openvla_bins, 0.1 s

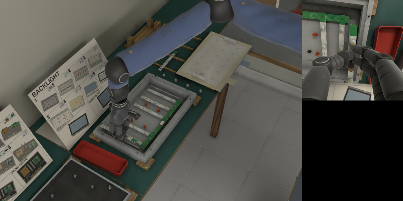R -118 133 1531, 0 68 74, -50 64 -59, 0, tips 0 -8 176, 15 9 178, -15 9 178. Base. Camera 1304, 0 -68 -74

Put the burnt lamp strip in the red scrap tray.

115 139 118 130 126 127 0 128 128 128 128 128 128 128 128 128 128 128 128
